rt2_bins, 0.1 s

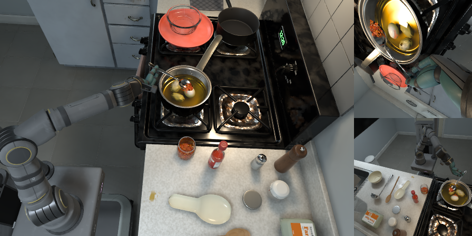R 387 469 1101, 41 90 12, 3 12 -99, 0, tips 13 34 104, 20 46 106, 6 45 105. Camera 439 -152 1833, 4 49 -87, 100 2 5

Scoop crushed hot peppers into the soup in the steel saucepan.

0 130 130 132 137 139 124 255 128 128 128 128 128 128 128 128 128
